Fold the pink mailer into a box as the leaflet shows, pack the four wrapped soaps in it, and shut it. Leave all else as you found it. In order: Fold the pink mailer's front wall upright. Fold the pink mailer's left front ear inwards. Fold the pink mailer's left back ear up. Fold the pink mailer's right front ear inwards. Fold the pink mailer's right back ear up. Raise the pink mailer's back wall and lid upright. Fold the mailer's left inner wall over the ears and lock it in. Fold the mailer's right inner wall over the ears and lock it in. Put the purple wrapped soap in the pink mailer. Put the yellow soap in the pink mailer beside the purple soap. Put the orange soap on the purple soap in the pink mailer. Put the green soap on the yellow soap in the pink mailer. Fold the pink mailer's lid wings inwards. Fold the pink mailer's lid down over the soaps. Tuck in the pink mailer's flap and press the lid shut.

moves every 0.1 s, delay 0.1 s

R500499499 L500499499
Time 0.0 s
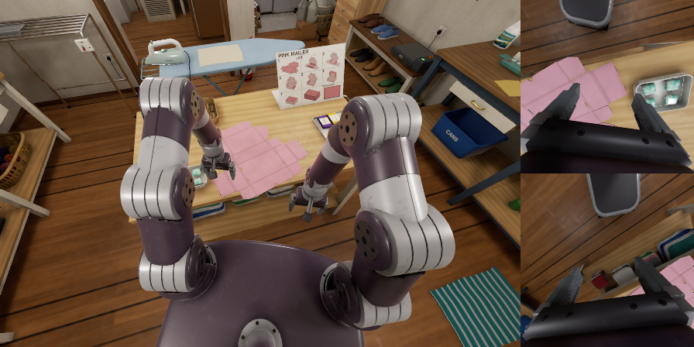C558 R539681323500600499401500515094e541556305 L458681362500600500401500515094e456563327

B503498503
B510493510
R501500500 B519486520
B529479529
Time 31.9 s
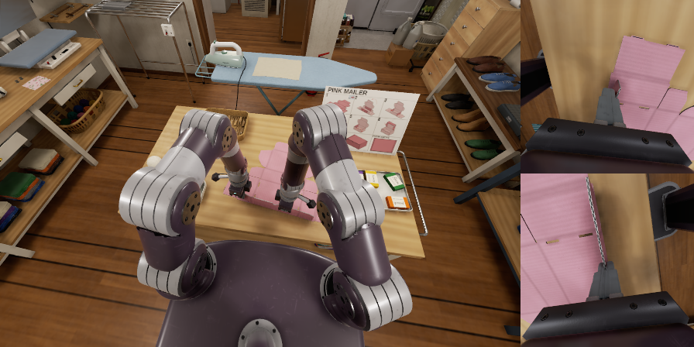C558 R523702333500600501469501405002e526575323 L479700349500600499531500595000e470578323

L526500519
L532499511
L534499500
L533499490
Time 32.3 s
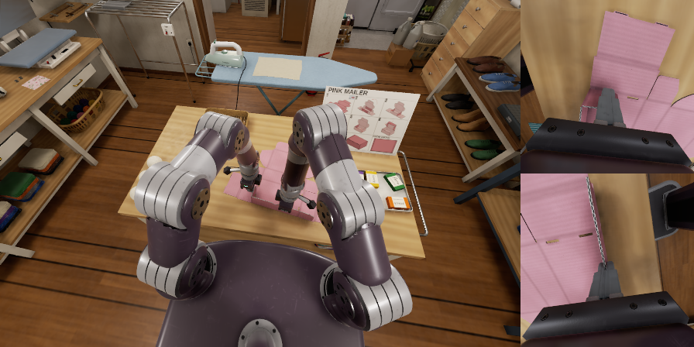C558 R524702333500600501468500405002e527575322 L490701355500600500531501595000e476582325

L526499481
L518497475500500500510
L511484481500500500508
L505473490500500499520
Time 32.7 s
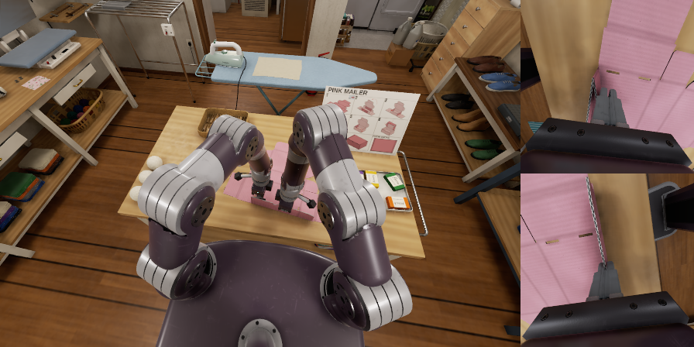C558 R523702333500600500469500405002e526575322 L499700347499600501531500595010e483581321

L497481489
L492498484
L494514488
L498522494499500501496
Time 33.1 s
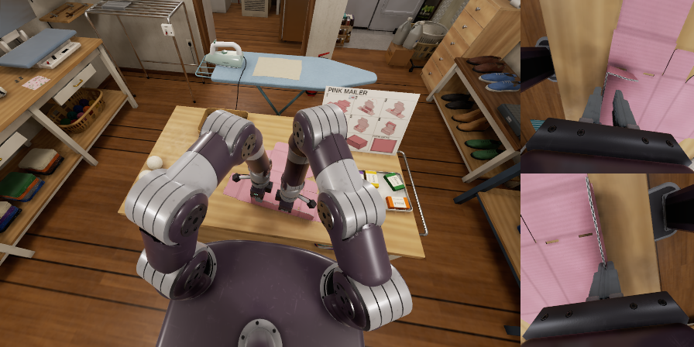C558 R523702333500600500469500405002e526575323 L498695342500600500531499595024e482574317

L499517499
L500506500500500500500
hold
hold
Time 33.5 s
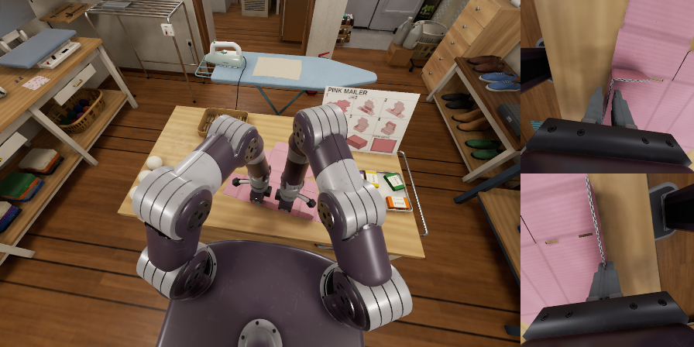C558 R523702333500600500469500405002e526575322 L497700342500600500531500595020e483579318

hold
L501500500500500500480
hold
hold
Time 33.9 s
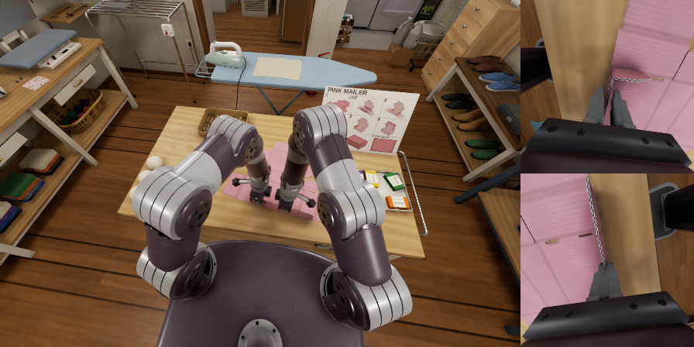C558 R523702333500600501469500405002e526575323 L497700342500600500531500595004e483579319

hold
L500500499
hold
hold
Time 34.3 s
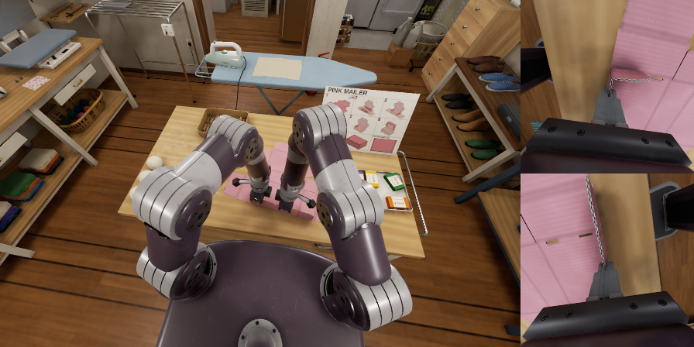C558 R523702333500600501469501405002e526575323 L497700342500600500531500595002e483579318

hold
L500499499500499500518
L501495501500499500508
L503482505
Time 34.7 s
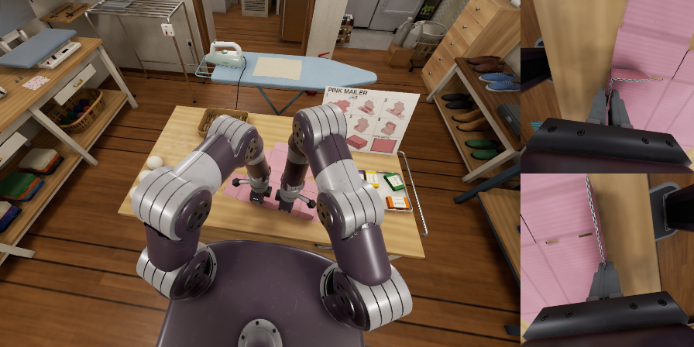C558 R523702333500600500469500405002e526575323 L497700342500600500531500595020e483579318

L503471512500500500489
L498479527
L494487545
L486494554
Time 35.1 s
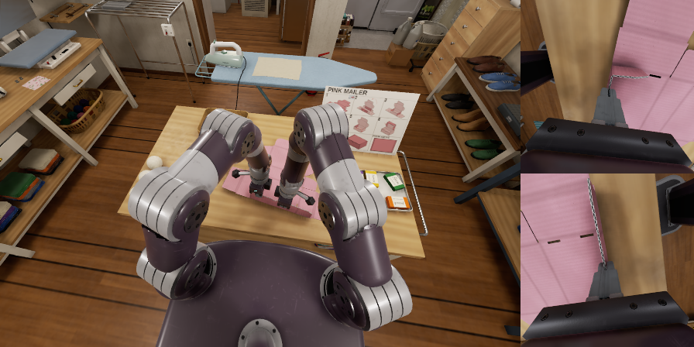C558 R522701338498600504465503406003e526575322 L497694347498600498533503594002e481575319

R500499499500500500500 L500499499500500500500
R501499496 L505499484
hold
R496499499
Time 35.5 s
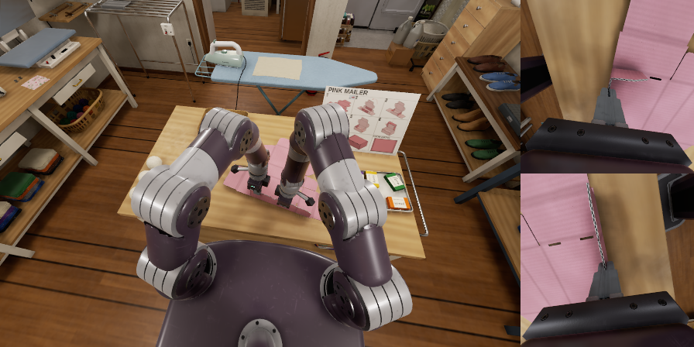C558 R522701338498600504462503408002e527575322 L495694349498600496537505593002e480576320

hold
hold
R496499500 L507501501
R497499499 L509502500
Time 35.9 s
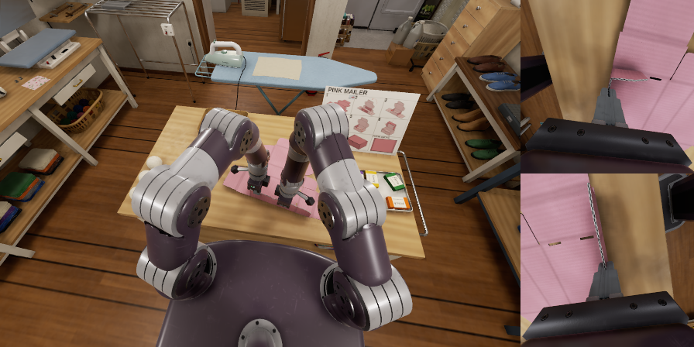C558 R523702338498600504463503407002e527575322 L495694349497600496536505593002e480577320

R497499499 L510503500
R497498500 L510505501501497499522
R495498502 L508505502
R494498505
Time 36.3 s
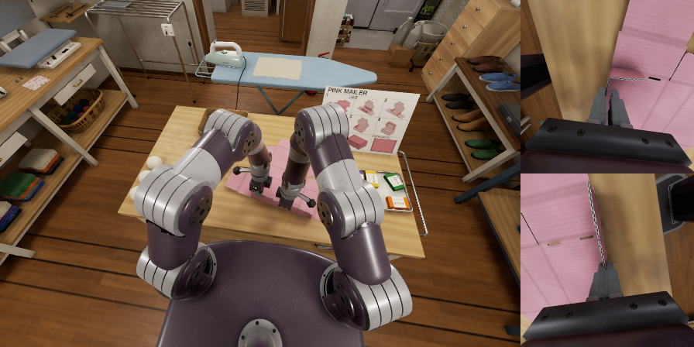C558 R524702336499600504463503407002e527575323 L498696349498600496536505593023e482578321

R496499505
R498500501 L500498499501499499500
R498501500 L500493498
R498502501 L500487499
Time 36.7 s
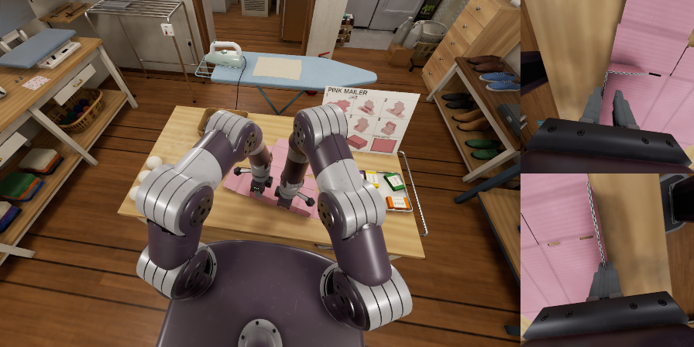C558 R523702337499600505464504407002e527575322 L498696349499600496534504594024e482578321

L500484499
L500485500
L500490499
hold
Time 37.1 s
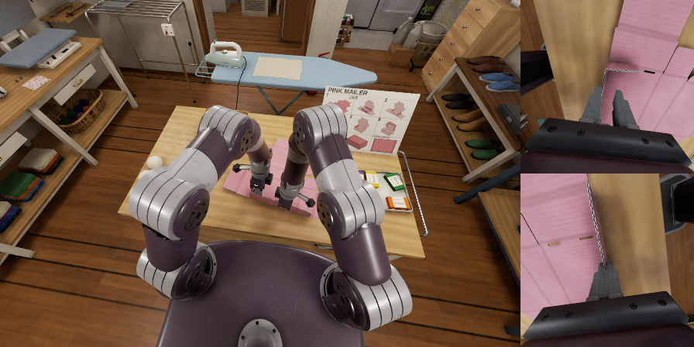C558 R523702337499600506465505406002e527575323 L498690349499600497534503594024e481574319

hold
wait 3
L502499499
hold
hold
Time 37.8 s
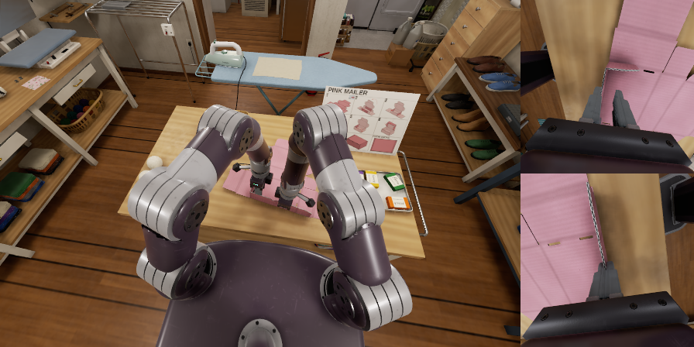C558 R523702337499600506465505406002e527575323 L498689349499600496534504594024e481573319

hold
R499500503 L493500515502497500490
R499499502 L484500531504493499485
R502498497499497501500 L480503538503494499500
R507498487500493501500 L479505539502497500500
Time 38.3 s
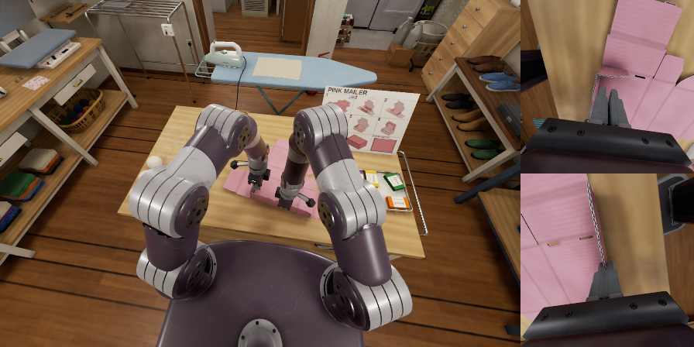C558 R523702337499600504465504406002e526575323 L495690355500600499530501595008e478574321

R507500486500494501500 L478507540
R504502490 L477509542501499500493
R501502495 L478514542
R500501498499500501500e506504488 L478521541501500499500
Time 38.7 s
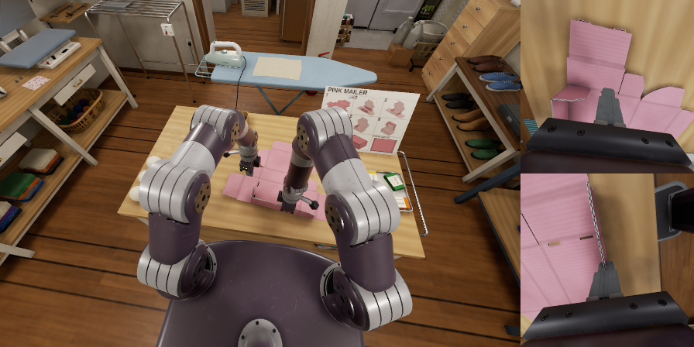C558 R525702333499600505472504404002e528575320 L486693373500600500527500596000e472582330

Re505504488 L481525532500500498500
Re505504487 L485524522500500498500
Re505504488 L491517513501500498500
Re505505488 L496510506
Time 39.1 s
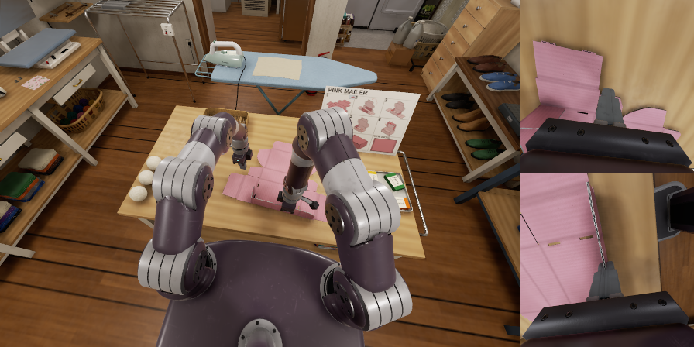C558 R525702332499600504471504404002e528575319 L479703386503600498527501596000e467597338

Re505505488 L499504502
Re505505488
Re506505488
Re506505488
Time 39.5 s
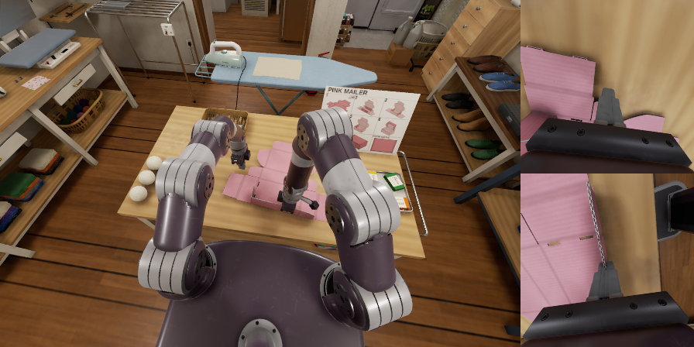C558 R525702333499600504472504404002e528575320 L477705389504600499527500596000e466600339

Re506504488
Re505504488
Re506504488 L500499499
Re506504488
Re506505488
Re506505488
Re506504488
Re506504488
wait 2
L504508499500501502500
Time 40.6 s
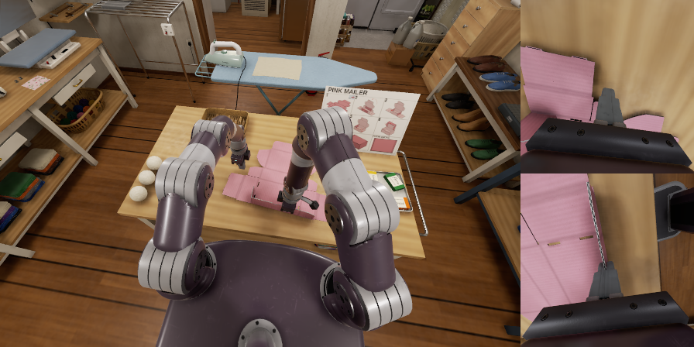C558 R525702333498600504472504404002e528575320 L477705389504600499527500596000e466600339

L507516499501501504500
L507516499501501503500
L505510499
L506505497
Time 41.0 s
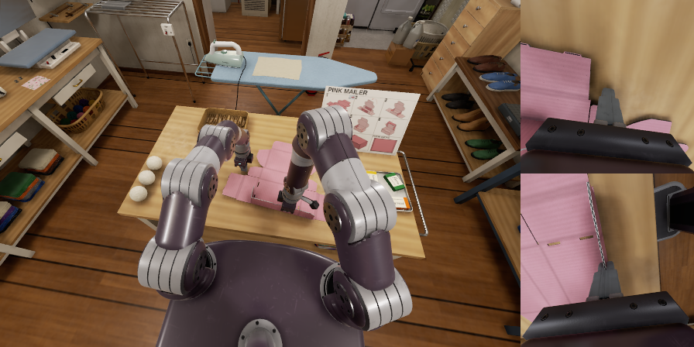C558 R525702333498600504472503404002e528575320 L479711389500600500528500596000e468605340

L507501497
L508499498
R500503497 L508498499
R500504498 L508498500499500498500
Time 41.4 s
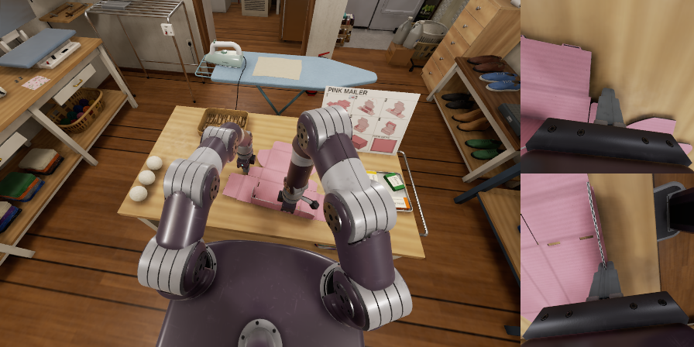C558 R525702333498600503471503404002e528575321 L482712388500600500528500596000e470606340

R500505498 L508499499499500495500
R500505498 L507499499498500492500
R500506497 L507498498497500490500
L506497498496500488500
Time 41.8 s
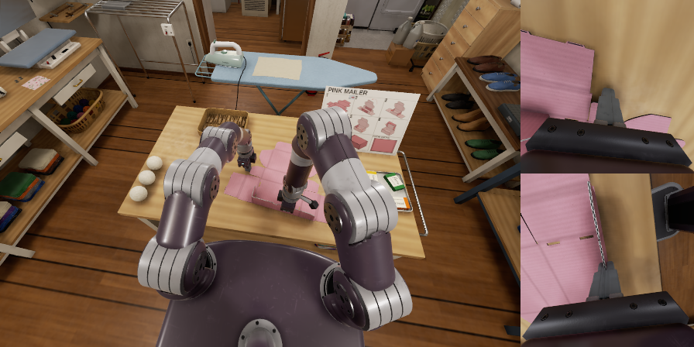C558 R525702333499600502469502405002e528576321 L485711389507600498528499596000e469607340

L505496498496500488500
L504495498497500490500
L504493498498500492500
hold
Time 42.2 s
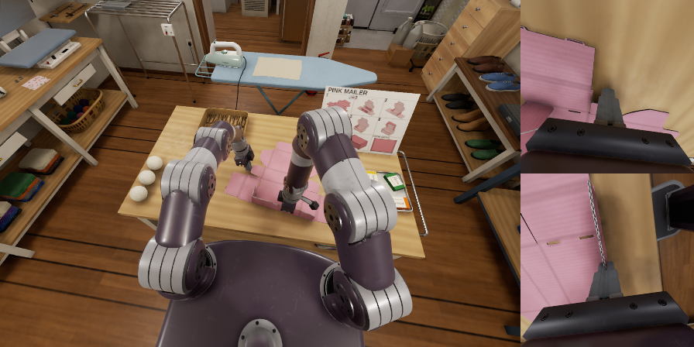C558 R525702333499600503469503405002e529575321 L486710389522597493528500596000e465608342

hold
hold
L505492498501502502500
L509485496502504506500
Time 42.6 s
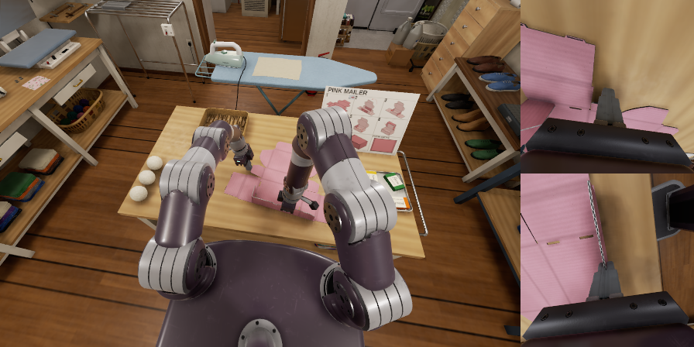C558 R525702333499600503469503405002e528576321 L486709389524597493528500596000e464608342

L512480495503503510500
L515479494504501514500
R500506499 L520484494504500516500
L524490493504500515500
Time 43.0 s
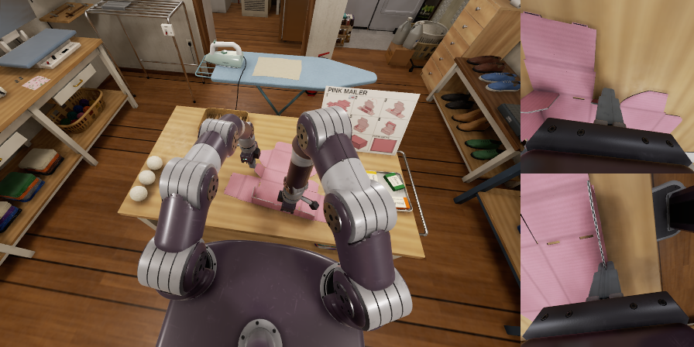C558 R525702333499600504470503405002e528576321 L491701387508600498531499595000e471599339

L528498491503500510500
R500506499 L529503491
L528510491
L525515492
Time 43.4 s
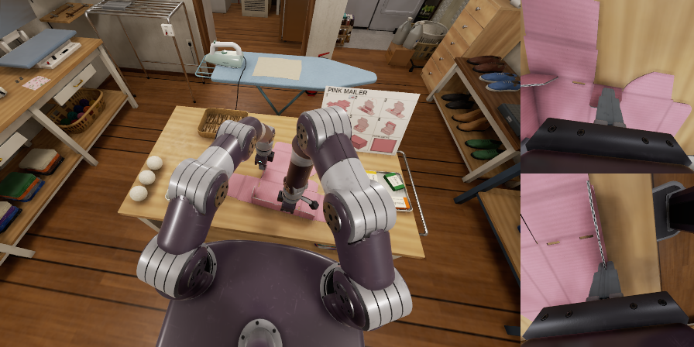C558 R525702333499600503471503404002e528576321 L503701384496600502531500595000e482598336

L519520493
L513517494
L506494491499501498500
L500470486499501496500
